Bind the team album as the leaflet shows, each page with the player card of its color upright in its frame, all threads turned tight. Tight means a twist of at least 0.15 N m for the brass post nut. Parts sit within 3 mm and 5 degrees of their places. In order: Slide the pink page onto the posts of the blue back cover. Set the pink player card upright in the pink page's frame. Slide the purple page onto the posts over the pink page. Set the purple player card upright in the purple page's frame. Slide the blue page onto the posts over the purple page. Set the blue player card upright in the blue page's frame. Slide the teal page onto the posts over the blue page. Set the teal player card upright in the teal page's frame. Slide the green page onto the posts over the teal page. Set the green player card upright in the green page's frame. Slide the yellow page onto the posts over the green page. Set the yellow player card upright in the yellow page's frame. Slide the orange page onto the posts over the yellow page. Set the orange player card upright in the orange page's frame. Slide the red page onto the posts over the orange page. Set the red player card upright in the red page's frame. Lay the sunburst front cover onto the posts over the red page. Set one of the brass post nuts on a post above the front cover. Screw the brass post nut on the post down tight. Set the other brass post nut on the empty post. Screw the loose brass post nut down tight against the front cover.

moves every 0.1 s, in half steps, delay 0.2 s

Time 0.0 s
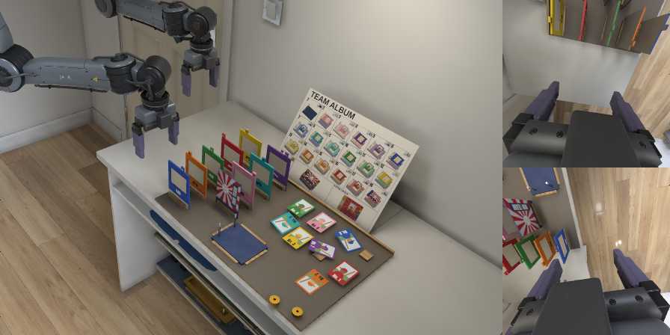C537 R459695529500600500427500431094e369649539 L481690604500600500427500431094e406643654

hold
B500499501
B501497505
B503495511
B504492517
B505489522
B507487527
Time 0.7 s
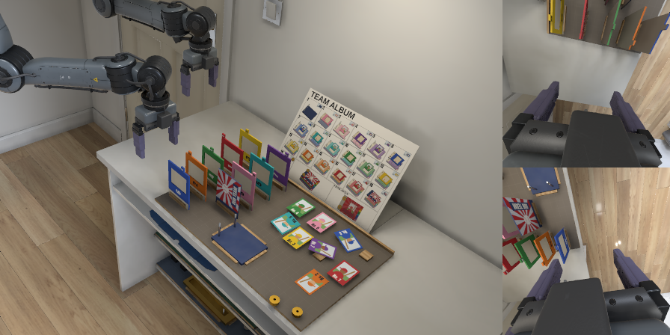C537 R459695529500600500429500430094e370649536 L480690604500600500429500430094e404643652

B508485532
B509482537
B511480542
B512478547
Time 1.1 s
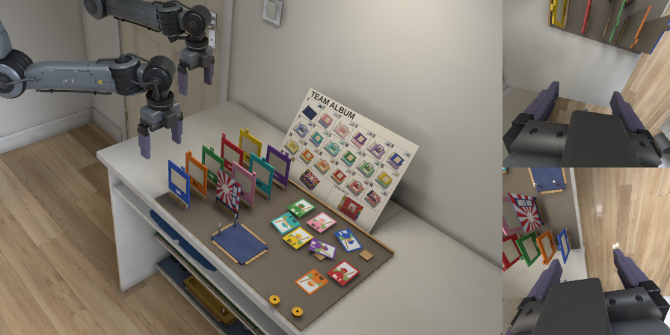C537 R463695530500600500436500424094e373649528 L476690606500600500435500424094e395643647

B513475552
B514473556
B515472559
B517470563
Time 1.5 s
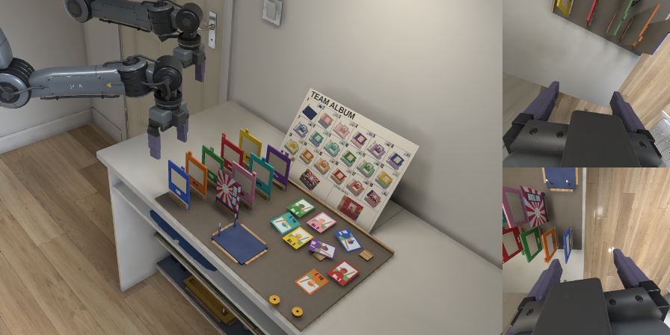C537 R467695531500600500448500415094e379649516 L469690609500600500448500415094e383643636

B518469566
B518467570
B519466573
B520464576
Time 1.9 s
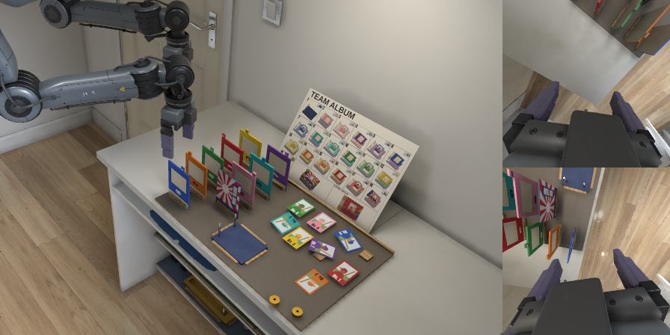C537 R474695534500600500466500406094e391649501 L460690610500600500465500406094e370643620

B521463577
B521463580
B522462581
B522461582
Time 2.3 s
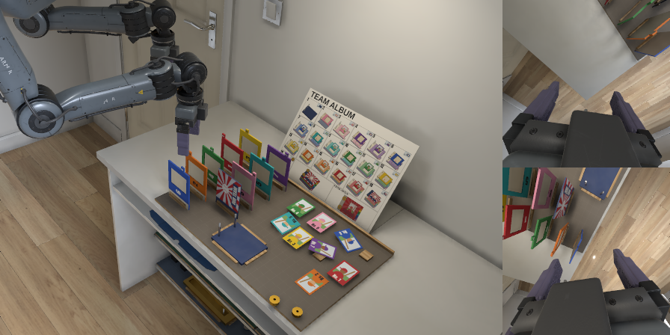C537 R480695539500600500489500401094e408649487 L449690610500600500489500401094e359643597

B523461583
B523461584
B523461584
B522461584
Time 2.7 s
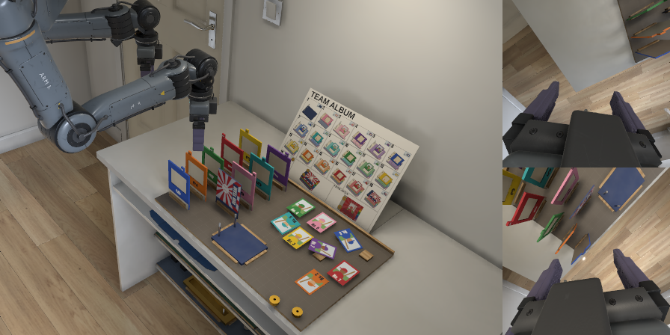C537 R486695546500600500514500401094e429649478 L437690607500600500514500401094e353643571

B522461584
B522461583
B522462581
B522462580
